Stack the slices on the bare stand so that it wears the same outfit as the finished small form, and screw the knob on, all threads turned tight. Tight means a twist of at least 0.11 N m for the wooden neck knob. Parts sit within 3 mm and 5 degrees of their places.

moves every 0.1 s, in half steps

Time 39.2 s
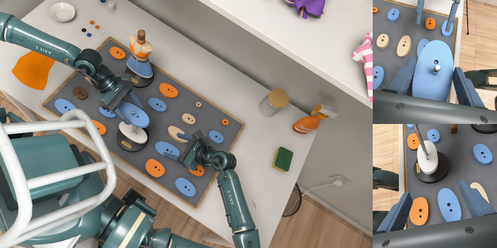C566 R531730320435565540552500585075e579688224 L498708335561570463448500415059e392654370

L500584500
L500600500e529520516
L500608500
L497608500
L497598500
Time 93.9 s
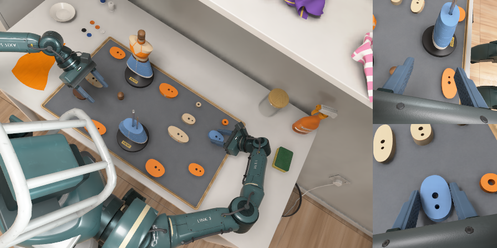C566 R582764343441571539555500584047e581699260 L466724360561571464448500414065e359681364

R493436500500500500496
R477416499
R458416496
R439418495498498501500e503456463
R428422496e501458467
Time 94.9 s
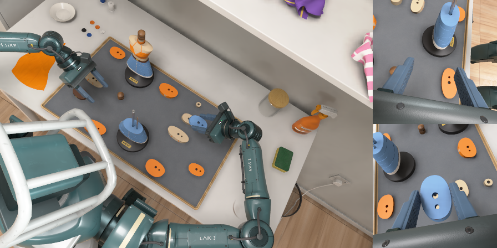C566 R552722342441571538554500584046e582682245 L466723360561571464448500415065e359681364

R426424494e495468496
R425426496e493462500
R422426495
R419430495
R419434495500498500500
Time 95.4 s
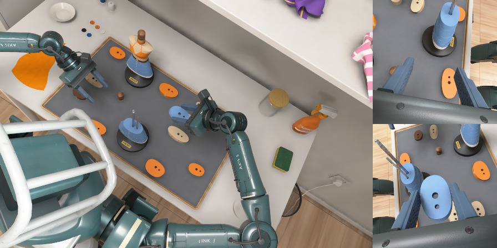C566 R531703340441571538554500584046e580673245 L466724360561571464448500415065e359681364

R414440494
R409446495
R404462494e483458525
R402476495e481458529
R409492495e482464530
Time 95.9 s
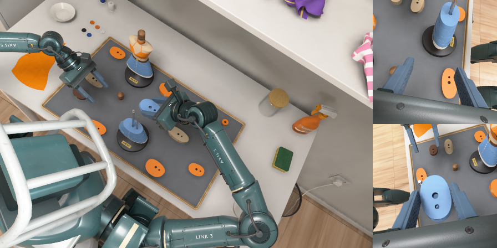C566 R506692339441571538553499585046e576662251 L466724360561571464448500415065e359681364

R422502495500498500500e484472529
R450514497e490484520
R474520499
R492516499
hold
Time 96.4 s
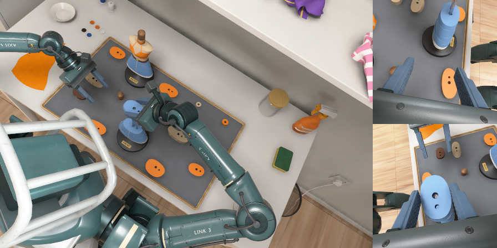C566 R496696338440571537553499585046e574658256 L466723360561571464448500415065e359681364

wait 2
R500500500
R497500502
R496502501
R497506500500500503500
R500510500
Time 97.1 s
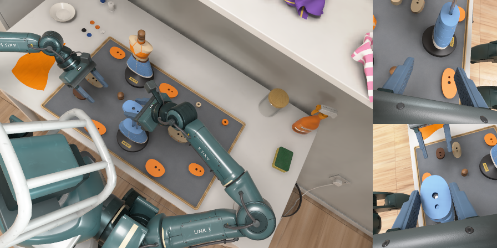C566 R495696338440571537553500585046e574658257 L466724360561571464448500414065e359681364

R500510500500500500500
R500510500
R500510500
R500510500
R500510500
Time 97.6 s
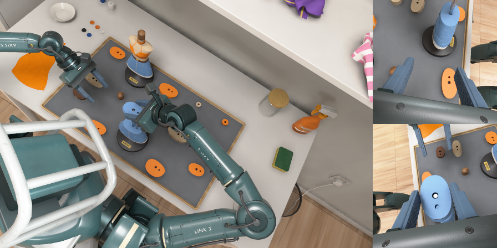C566 R496699338440571537553500585046e574659257 L466724360561571464448500414065e359681364

R500510500
R500510500
hold
R500504500
hold
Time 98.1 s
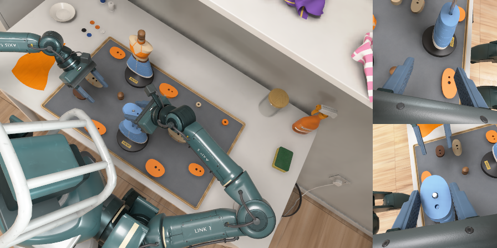C566 R495701338440571537553500585046e574660257 L466724360561571464448500414065e359681364

hold
hold
R500514500
R500528500
R500542500
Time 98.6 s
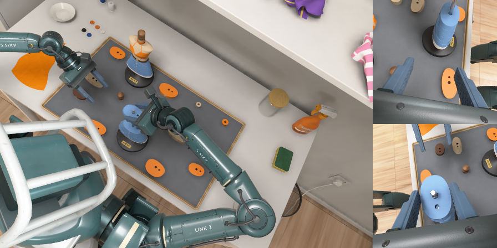C566 R495705338440571537553500585046e575661258 L466724360561571464448500414065e359681364

R500552500
R500570500e504514512
R501584502500502500500
R500584500
R500574500
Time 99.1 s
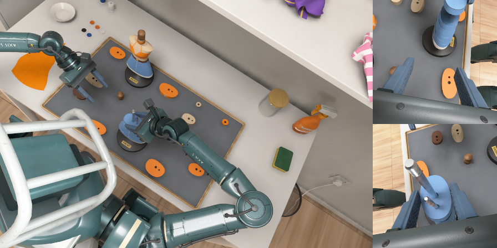C566 R495725338440571538553500585046e576666261 L466724360561571464448500414065e359681364

R502554499
R502536499
R500518500
hold
hold
R500500500500500500516
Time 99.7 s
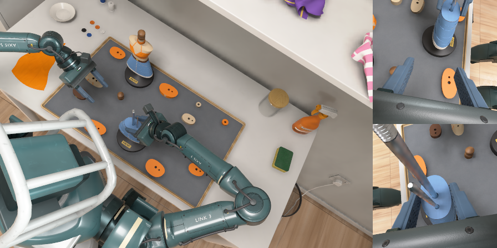C566 R496731338440571538553500585046e576669264 L466723360561571464448501414065e359681364

hold
hold
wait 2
R500500500
hold
hold
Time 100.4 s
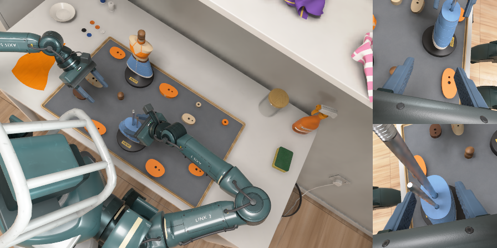C566 R496732338440571538553500585062e576669264 L466724360561571464448500414065e359681364

R522488486 L485518513500502500496
R546476471 L466538528500504500500
R563472461 L453552537500504500500
R569472459e513524409 L446558542500506500500
R578476460e507528411 L443562544500506500500
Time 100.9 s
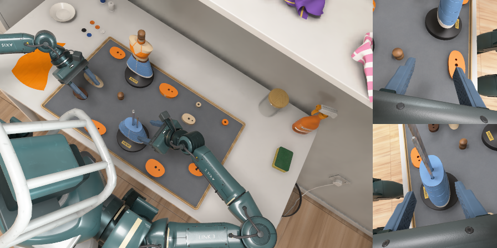C566 R510725330440570538553500585062e580674247 L456735369559570461445501417061e355686361

R583482461500498500500e502532414 L443562544500506500500
R584486463 L448558541501506502500
R580488467 L453552537501506502500
R565490474497498500500 L460542530
R547494480 L469532522500504500500
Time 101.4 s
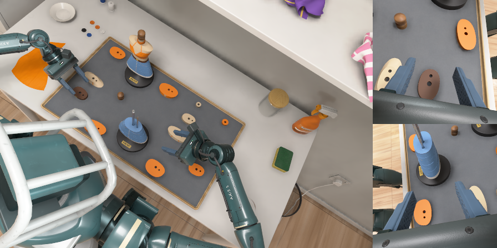C566 R530722321440571537552500585062e580682228 L443748378558570458441501419061e352690359

R527498490 L484518512
R510500497500500500500
hold
hold
hold
L500522500
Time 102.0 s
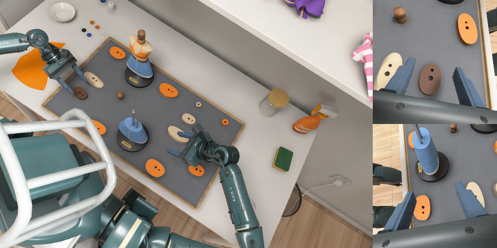C566 R532722320439571537552500585062e579683226 L442750379557570458440501420061e352691359

L500544500498502501500
L499552498e515504514
L500546500501502502500e512502513
L500538500e510504510
L500530500e506504508
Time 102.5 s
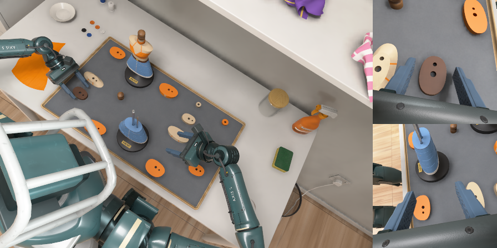C566 R532722320440571537552500585062e579683226 L442762379556571457439500421061e355692362

hold
L500504500
L500500500
hold
L500500500500500500496
hold
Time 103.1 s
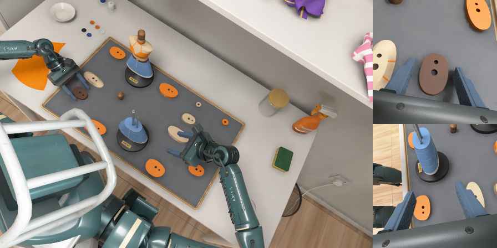C566 R532722320440571537552500585062e579683226 L442764379556571457439500421060e356692363

L500500500
L500500500500500500496
hold
L500500500500500500496
hold
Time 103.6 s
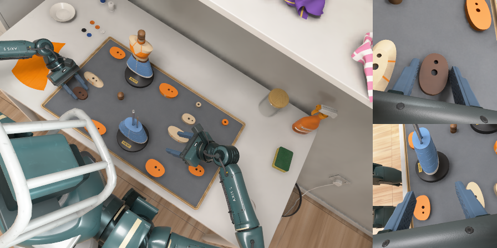C566 R532722320440571537552500585062e579683226 L442764379556571457439500421049e356693363

L500500500500500500496
hold
L500500500500500500496
hold
hold
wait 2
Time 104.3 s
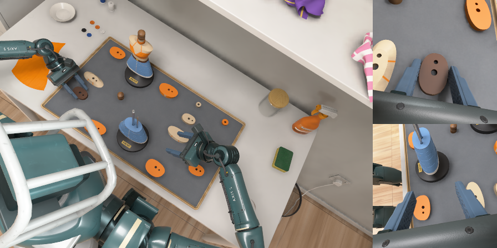C566 R532722320440571537552500585062e579683226 L442764379556571457439500421045e356693363

L502468499
L505436496
L518416487
L531414478499498498500
L544414468
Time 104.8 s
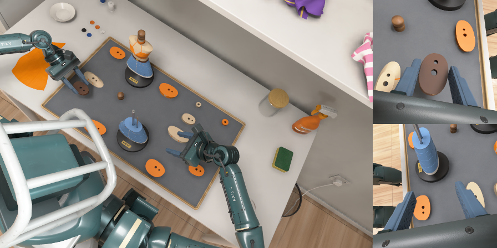C566 R532722320440571537552500585062e579683226 L446746376557571458440500420045e353690360

L550416461499498498500
L554418458500498500500e515474511
L554418458500496500500e519468513
L554418458e523466515
L554418458499498498500
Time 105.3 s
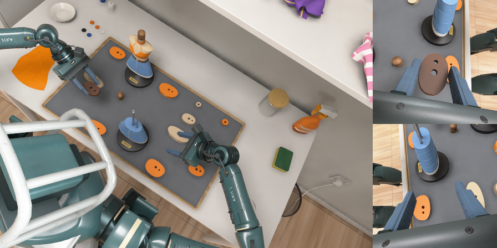C566 R532722320440571537552500585062e579683226 L461723365557571459442500419045e357683363

L555418460499498498500
L555418460499496498500
L555422457
L559424455499498498500e548446515
L563428454500496500500
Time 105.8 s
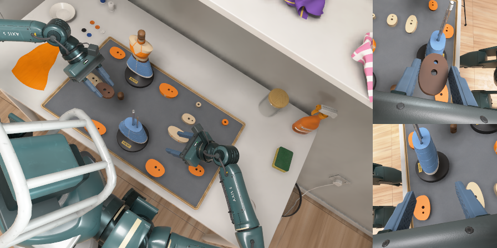C566 R532722320440571537552500585062e579683226 L476702353558571460444500417045e367672367

L565432453500496500500
L570446446499496498500
L575462443499496498500
L570482446
L560496453499496498500e558460497
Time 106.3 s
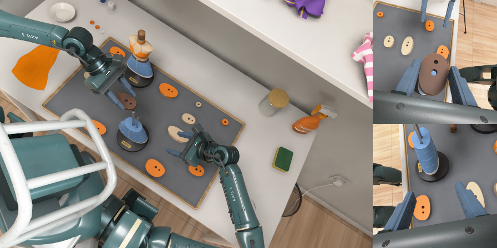C566 R532722320440571537552500585062e579683226 L494692339559571462446500416045e385658370

L538512470
L518522484
L506518495
hold
hold
hold
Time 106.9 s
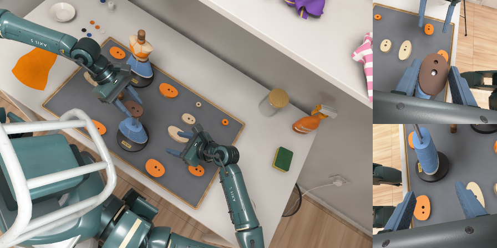C566 R532722320440571537552500585062e579683226 L498695336560570462447500415045e391655370

hold
L502500499
L502502499
L502506499
L500510500
L500510500
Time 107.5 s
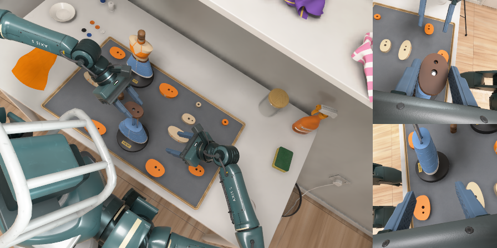C566 R532722320440571537552500585062e579683226 L498697335560570462447500415045e391655370

L500510500
L499510498
L499510498
L500510500
L501508502
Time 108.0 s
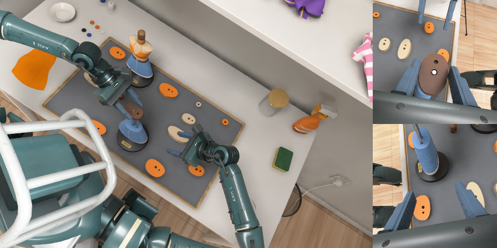C566 R532722320440571537552500585062e579683226 L498699335560570462447500415045e391656370

L500508500
L500508500
hold
hold
hold
L500512500503502500500
